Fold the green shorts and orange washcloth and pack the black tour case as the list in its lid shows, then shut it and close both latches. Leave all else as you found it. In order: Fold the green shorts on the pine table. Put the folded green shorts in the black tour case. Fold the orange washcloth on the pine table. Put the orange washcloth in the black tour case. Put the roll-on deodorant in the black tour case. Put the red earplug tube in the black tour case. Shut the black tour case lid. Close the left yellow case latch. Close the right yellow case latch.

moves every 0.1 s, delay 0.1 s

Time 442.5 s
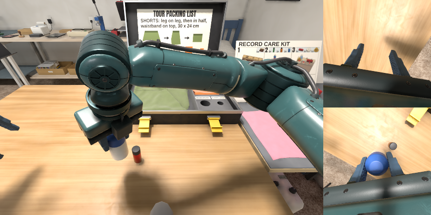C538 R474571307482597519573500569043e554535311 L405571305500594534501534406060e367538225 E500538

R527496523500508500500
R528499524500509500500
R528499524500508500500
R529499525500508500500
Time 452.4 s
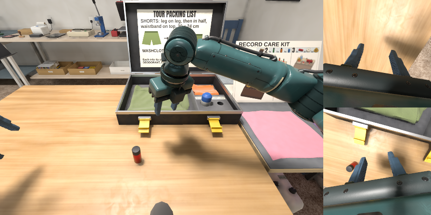C538 R502575338487597523587500549049e580540309 L405572305500594534501534406060e367538225 E500538

R473506475500492500497
R474510475500493500500
R475515476500494500500
R476520476500494500500
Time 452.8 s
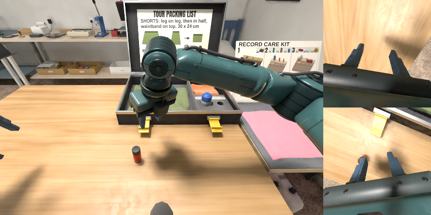C538 R491578328485597521582500558046e572542311 L405572305500594534501534406060e367538225 E500538

R478521476500494500500
R482518481499495500500
R488513487500497500500
R494507493500498500500
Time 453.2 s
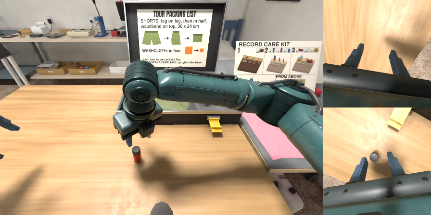C538 R482586319484597520577500564046e565546311 L405572305500594534501534406060e367538225 E500538

hold
hold
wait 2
R500502500
R500505500
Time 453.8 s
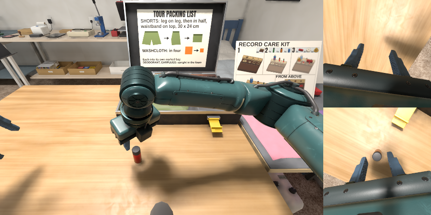C538 R481587317483597520576500565046e564547312 L405572305500594534501534406060e367538225 E500538

R500508500
R500510500500500500497
R499511500
R499512500
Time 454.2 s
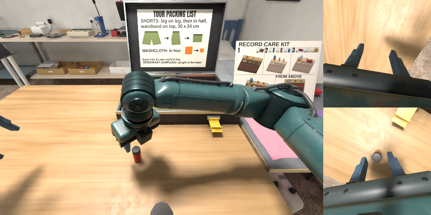C538 R481590317483597520576500565044e564549311 L405572305500594534501534406060e367538225 E500538

R499512500
R500511499
R500511499
R500511500
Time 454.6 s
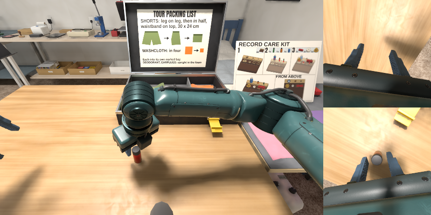C538 R481595317483597520576500565043e564551311 L405572305500594534501534406060e367538225 E500538

R500509500
R500506500
R499503500
hold
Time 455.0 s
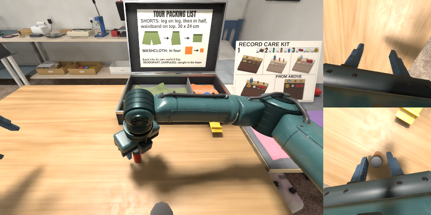C538 R481599317483597520576500565043e564553311 L405572305500594534501534406060e367538225 E500538

R500500500
hold
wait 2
R500500500500500501495
hold
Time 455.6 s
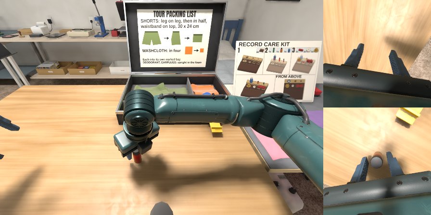C538 R481599317483597520576500565043e564554311 L405572305500594534501534406060e367538225 E500538

R500500500500500500495
R500500500500500500495
R500500500500500500494
hold
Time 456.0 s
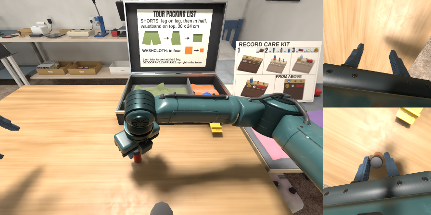C538 R481599317483597520576500565030e564554311 L405572305500594534501534406060e367538225 E500538

R500500500500500500495
hold
R500500500500500500495
hold
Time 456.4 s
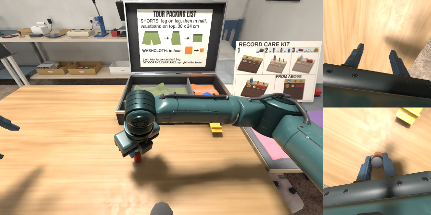C538 R481599317483597520576501565025e564554311 L405572305500594534501534406060e367538225 E500538

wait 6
R500492500e498493501
R500484500e499486502
R501474500500500499500e498484502
R503469500e498485501
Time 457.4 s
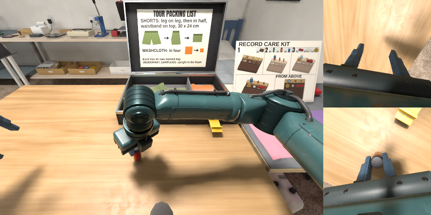C538 R481596317483597520576500565025e564551311 L405571305500594534501534406060e367538225 E500538

R508468502500503499500e504483501 Le500498499
R514471505500506500500
R522473509500507500500
R528474512500507500500
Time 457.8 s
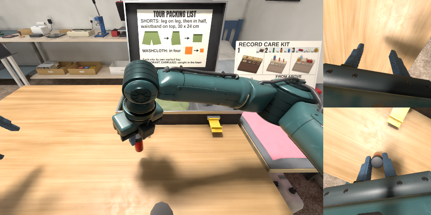C538 R484583318484597520579500561025e566544311 L405572305500594534501534406060e367538225 E500538

R533479515500507500500
R533484516500507500500
R532489516500506500500
R531494516500506500500
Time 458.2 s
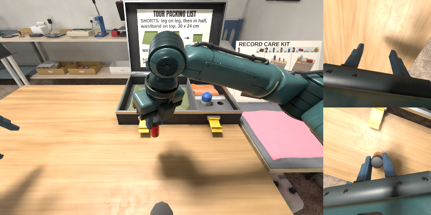C538 R497574324486597522585500553025e577540310 L405571305500594534501534406060e367538225 E500538

R531497517500507500500
R532498517500507500500
R533498517500506499500
R533498518500506499500
